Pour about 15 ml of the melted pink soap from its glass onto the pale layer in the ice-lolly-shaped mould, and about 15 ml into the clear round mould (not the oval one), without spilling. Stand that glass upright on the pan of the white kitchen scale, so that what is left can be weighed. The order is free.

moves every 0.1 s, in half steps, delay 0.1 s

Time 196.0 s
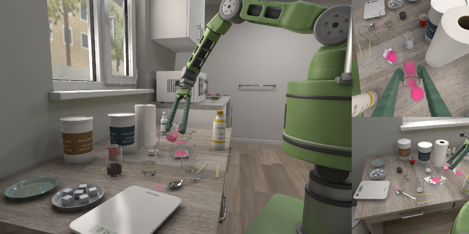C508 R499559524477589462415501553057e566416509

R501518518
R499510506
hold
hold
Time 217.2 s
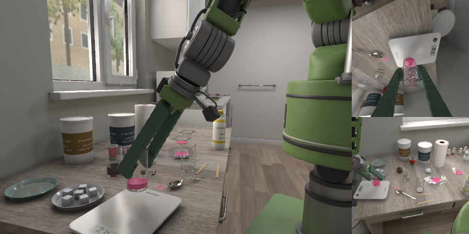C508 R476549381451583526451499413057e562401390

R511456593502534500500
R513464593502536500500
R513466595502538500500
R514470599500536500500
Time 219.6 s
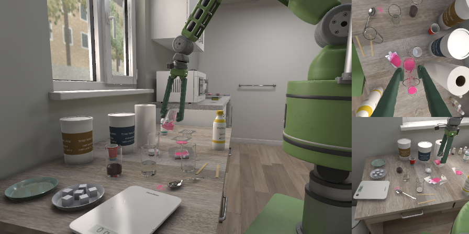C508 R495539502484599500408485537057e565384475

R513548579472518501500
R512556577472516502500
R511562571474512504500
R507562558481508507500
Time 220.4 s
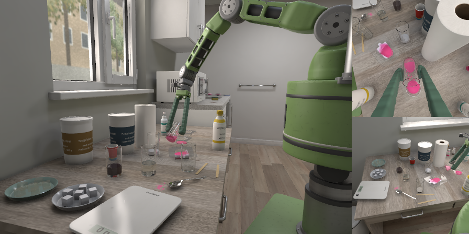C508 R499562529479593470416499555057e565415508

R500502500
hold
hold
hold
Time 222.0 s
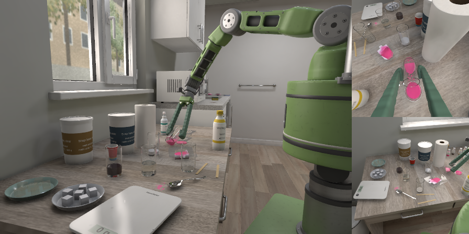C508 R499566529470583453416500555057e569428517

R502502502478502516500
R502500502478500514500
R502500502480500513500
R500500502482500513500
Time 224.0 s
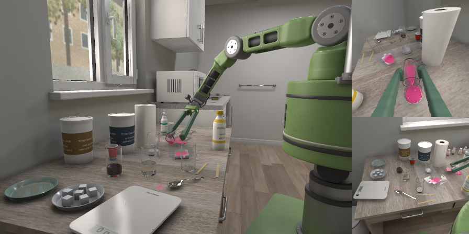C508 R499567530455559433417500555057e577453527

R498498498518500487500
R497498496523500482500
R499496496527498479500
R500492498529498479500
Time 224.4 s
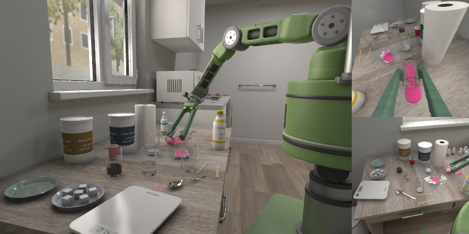C508 R499567529460570441417500556057e574441524

R500490500529498481500
R500488500527500481500
R500488500525500482500
R500490500518500487500
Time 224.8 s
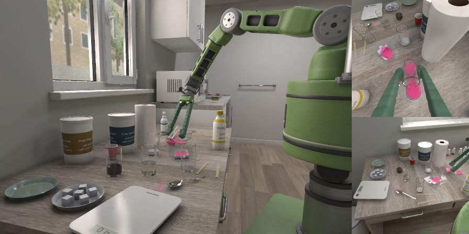C508 R499565529472586458417500555057e568424515

R500492500511500492500
R500494500505500495500
hold
R500500500
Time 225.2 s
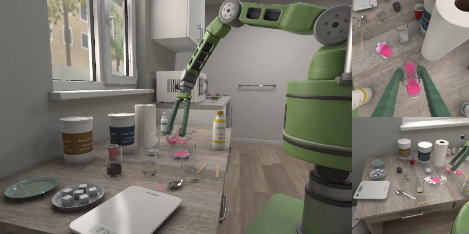C508 R499563529478592467417500555057e566418510

hold
hold
hold
hold
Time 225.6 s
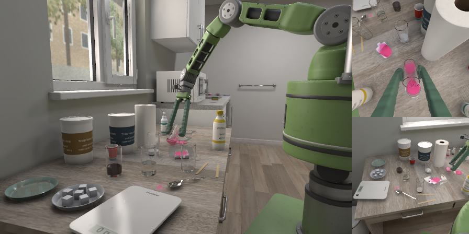C508 R499563529478592467417500555057e566418510

hold
hold
R500500500496500503500
R502500502491500506500
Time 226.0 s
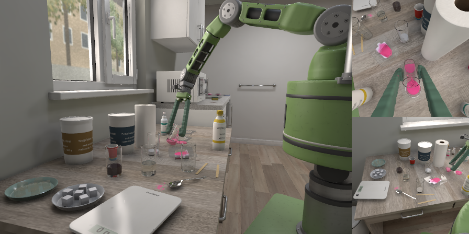C508 R499563529478592467417500555057e566418510

R503500504484500511500
R503498504478500516500
R503500504473500519500
R501500506471500521500
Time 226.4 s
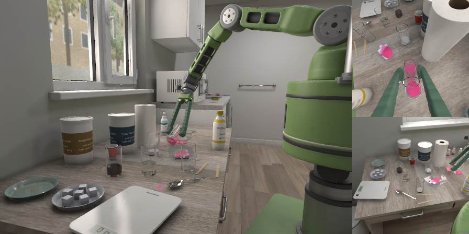C508 R499564529472586457416501555057e569424515

R503502506471500521500
R503502504473500521500
R502502502475502518500
R501502504478502516500
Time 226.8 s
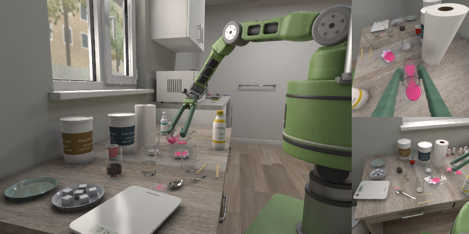C508 R500564530461570440416500554057e574440524

R503502504480502515500
R502502502480500513500
R503502504482500513500
R503502504485500510500
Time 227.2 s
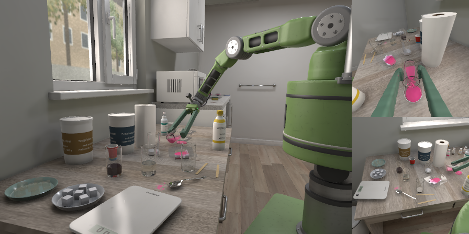C508 R500564531454555430416500555057e579456528

R500500502489502508500
R500500500493502505500
R500500500
hold
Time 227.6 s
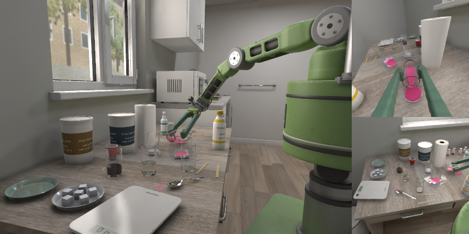C508 R500564531451546426417500555057e582467529

hold
hold
hold
hold
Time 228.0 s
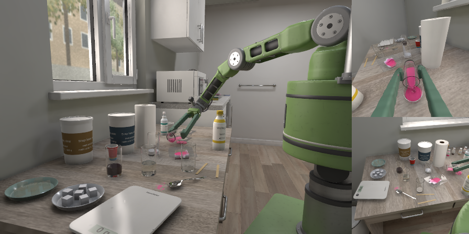C508 R501564531451546426417500555057e582467529

hold
hold
hold
hold
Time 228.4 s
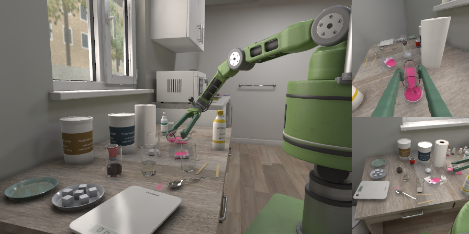C508 R501565531451546426417500555057e582467529

R500500500504500497500
R498498498507500495500
R497496496515500490500
R497496496522498484500
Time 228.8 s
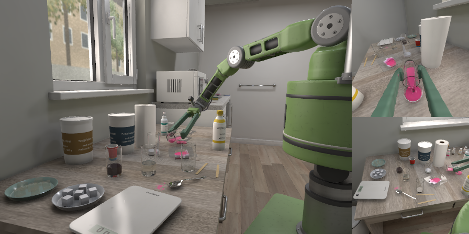C508 R500565531451548427417500555057e581463529

R499496496527498481500
R497494496529498479500
R499490496529498479500
R500488498529498479500
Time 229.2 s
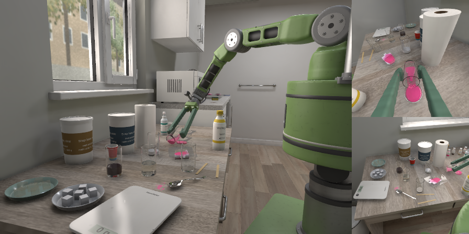C508 R500564530458566438417500555057e576442525

R500486500527500481500
R498486500524500484500
R500488500516500489500
R500492500509500492500
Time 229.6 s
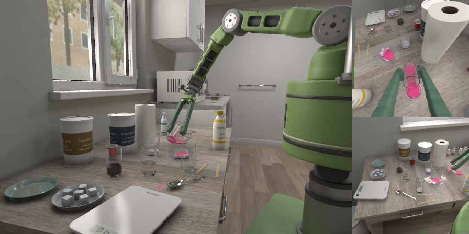C508 R500561530469583453417499555057e571425517

R500496500
hold
R500498500500500500500
hold
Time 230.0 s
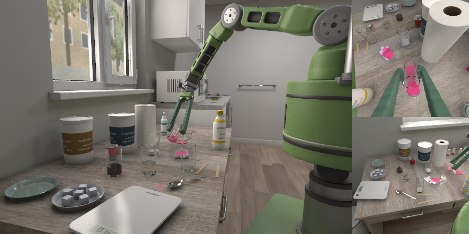C508 R500560530472586457417500555057e570421515

hold
R500500500
hold
hold
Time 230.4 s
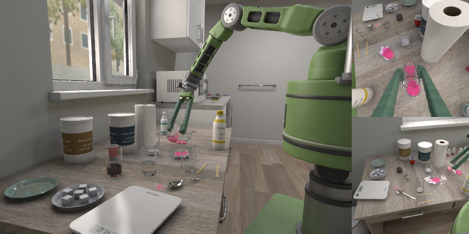C508 R500560530472586457417500555057e570421515

hold
hold
hold
R499488496502498500500
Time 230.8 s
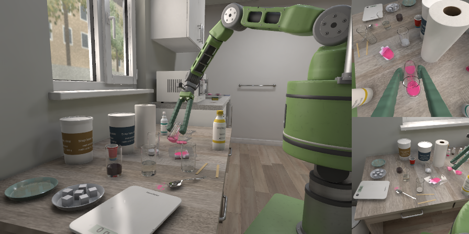C508 R500560530471586457417500555057e570421515

R498476490504498501500
R496460474511494502500
R493448457516488501500
R490442441523482502500
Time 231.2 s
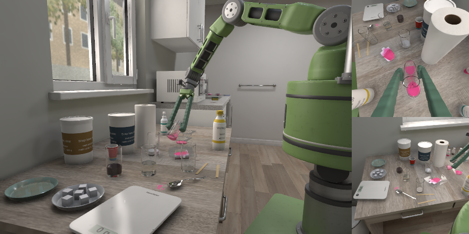C508 R499555527471587460416496553057e570414512

R491446433525478504500
R490452427527476504500
R488458425525476504500
R487460421525474504500
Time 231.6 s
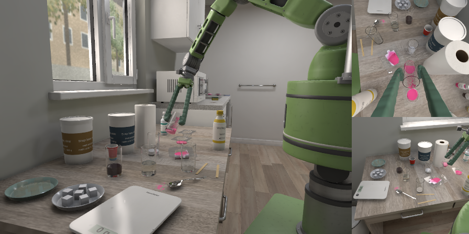C508 R497544513473593474409484538057e569394496

R487464417523474504500
R485466409523474502500
R485470407523472502500
R484474403522470500500
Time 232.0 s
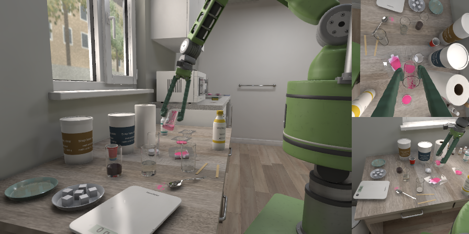C508 R494536495474596487404476516057e569381477

R484478401522472500500
R484482399520472501500
R483486397520470499500
R483490397520470499500
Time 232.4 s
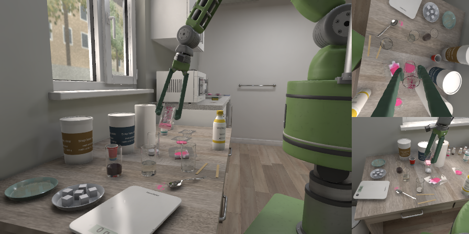C508 R491531473474597499404474491057e569374459

R483496395520470499500
R485498395518470497500
R485500395517470495500
R485506395517470495500
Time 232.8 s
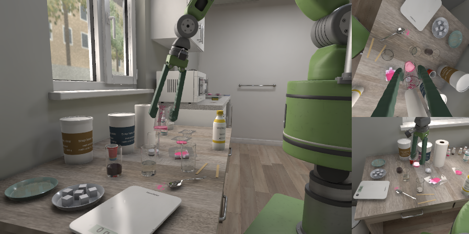C508 R487530450475596509408480465057e567374442

R485510397517470495500
R485512397517468495500
R486516399515466494500
R485520397511466494500
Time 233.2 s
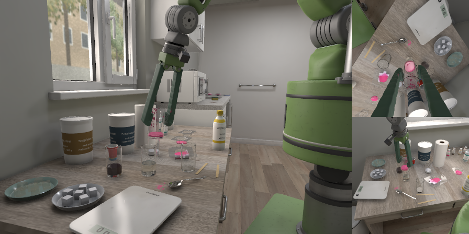C508 R484532427476596518419490443057e564378426

R485522397510466496500
R488526399506466497500
R488532399502466498500
R486538401500468500500
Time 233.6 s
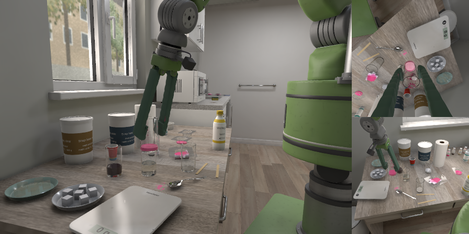C508 R481537404475595520436499423057e561386412

R488542403498472502500
R491550408498480502500
R491556418498488500500
R492558438
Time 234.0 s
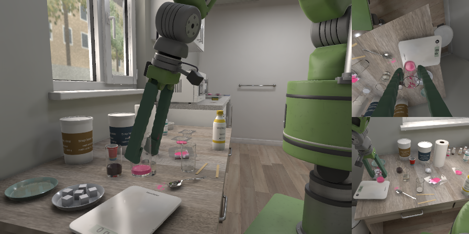C508 R479546383472595515453500412057e559396400

R496554460
R499542480
R500530490
R499518496
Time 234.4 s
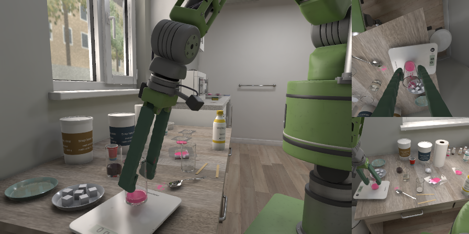C508 R478558373472595514455500411057e556407394

R500512500
hold
hold
R500504500502500500531
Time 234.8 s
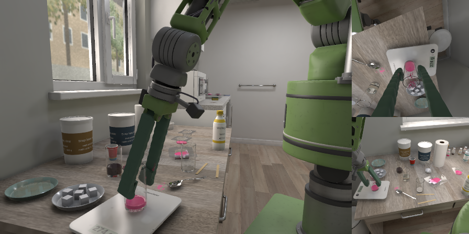C508 R478561372471595514455499411057e555409393

hold
hold
hold
R500500502
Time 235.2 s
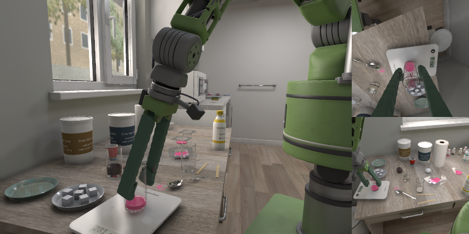C508 R478561372471595515455500411063e555409392

hold
hold
hold
R502498500
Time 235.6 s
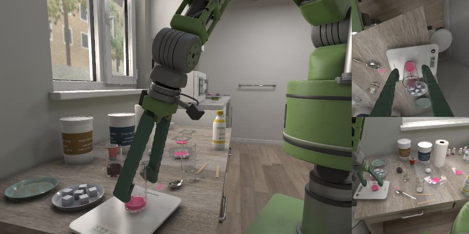C508 R478561373471595515455500411088e555409393

R502492500
R504484497
R509470494
R513454494
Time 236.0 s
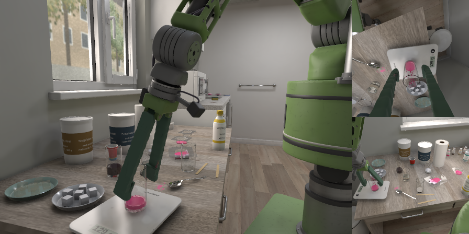C508 R478559372471595515455500411088e556408393

R517434491
R521422491500500498500
R522416488
R520420489
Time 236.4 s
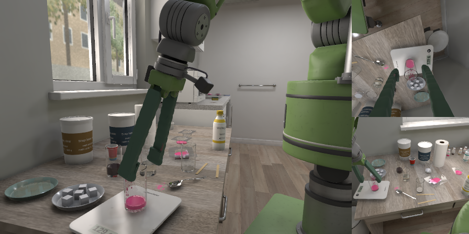C508 R482546371471595514455500411088e562397394

R519432491
R515446492
R510464496
R506478497
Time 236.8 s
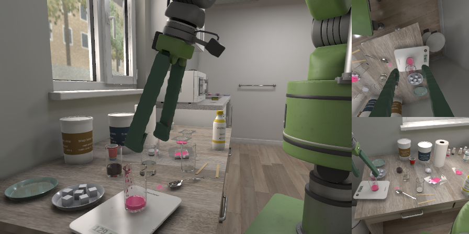C508 R486530368471595514455500411088e569387396

hold
R500498500
hold
hold
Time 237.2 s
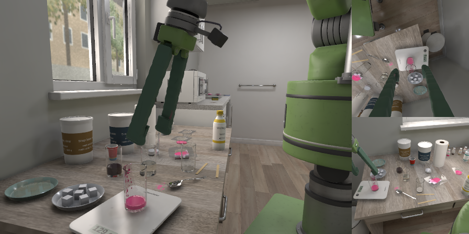C508 R487528368472595514455500411088e570385397

hold
hold
hold
hold
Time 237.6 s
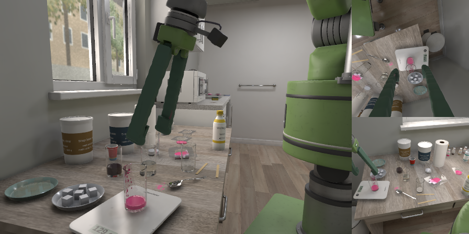C508 R487528368472595514455500411088e570385397

hold
hold
hold
hold
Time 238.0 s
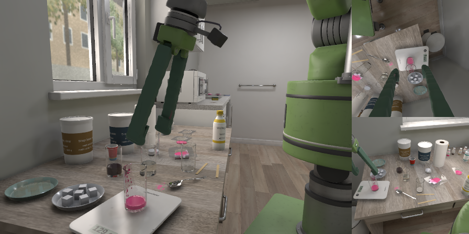C508 R487528368472595514455500411088e570385397

hold
hold
hold
hold
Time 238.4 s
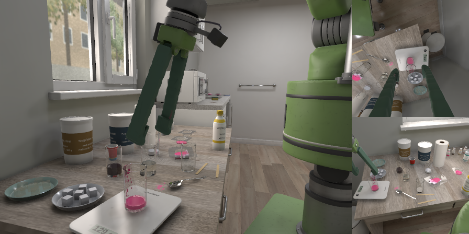C508 R487528368472595514455500411088e570385397

done
